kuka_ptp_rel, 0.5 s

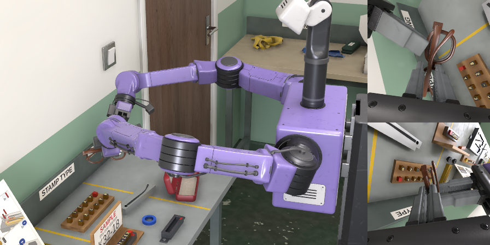R joints 98 20 75 49 124 79 150, 663 -41 197, 1 71 -70, -42 64 64, 5. L joints 107 27 64 76 122 33 -125, 675 9 196, 42 -65 -63, -35 53 -77, 20. Torso joints 732. Base. Camera -28 1593 1074, 25 -87 -42, -96 -27 -1

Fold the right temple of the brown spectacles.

R: GRIP(6.0)
L: PTP_REL {A1 0.05, A2 -0.27, A3 -0.19, A4 -0.05, A5 -0.16, A6 -0.34, A7 0.66}
